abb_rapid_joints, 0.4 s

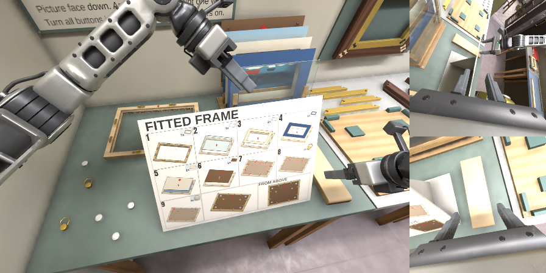R joints 54 87 -82 122 -124 44 35, 391 -344 97, 44 11 -89, 24 -97 0, 85. L joints 66 20 -50 90 97 -81 -1, 451 -46 310, -13 -74 -66, -85 -25 46, 36. Torso joints 484. Base. Head 5 50. Camera 117 7 533, 64 6 -77, 9 -100 0
T_ROB_R: MoveAbsJ [54.4,86.6,-82.5,122.2,-123.7,44.2,34.7], vmax, fine, tool0;
T_ROB_R: g_MoveTo 85.0;
T_ROB_L: MoveAbsJ [66.5,19.8,-49.9,89.7,96.9,-81.4,-1.3], vmax, fine, tool0;
T_ROB_L: g_MoveTo 36.0;
Set_torso [484.4];
Set_base [0.0,0.0,0.0];
Set_head [5.0,49.9];

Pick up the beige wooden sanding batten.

T_ROB_L: MoveAbsJ [65.8,19.7,-49.3,86.8,99.0,-82.4,-3.1], vmax, fine, tool0;
Set_base [-0.1,0.1,0.0];
